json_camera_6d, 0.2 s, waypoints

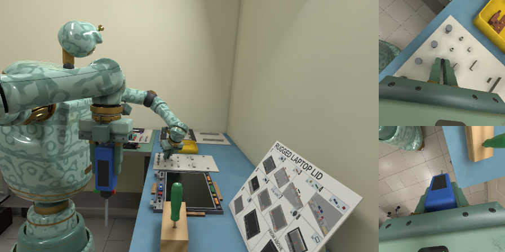R -197 101 606, -7 98 21, 100 8 -3, 42. L -123 166 1373, -36 70 62, 83 -7 56, 8. Base. Camera 488, 7 -97 -21
{"right": {"position": [-0.197, 0.101, 0.606], "rotation": [0.041, -0.206, 0.978, 0.997, 0.075, -0.026], "gripper": 0.042}, "left": {"position": [-0.123, 0.166, 1.373], "rotation": [-0.429, -0.715, 0.552, 0.829, -0.069, 0.556], "gripper": 0.008}, "base": [0.000, 0.000, 0.000]}

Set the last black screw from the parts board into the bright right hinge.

{"right": {"position": [-0.197, 0.100, 0.606], "rotation": [0.041, -0.206, 0.978, 0.997, 0.075, -0.026], "gripper": 0.032}, "left": {"position": [-0.124, 0.167, 1.373], "rotation": [-0.430, -0.714, 0.553, 0.828, -0.068, 0.557], "gripper": 0.008}, "base": [0.000, 0.000, 0.000]}
